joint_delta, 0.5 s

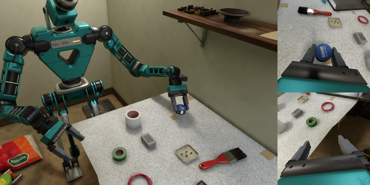R joints 28 27 -23 98 -127 65 -20, 561 -128 76, 53 56 -64, 72 -69 0, 94. L joints 18 34 12 85 -124 66 -34, 572 419 70, 74 -26 -62, -33 -94 0, 52. Torso joints 138. Camera 1145 -181 694, -72 43 -55, 51 86 1

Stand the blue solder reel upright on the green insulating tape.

L508480462530483502524495
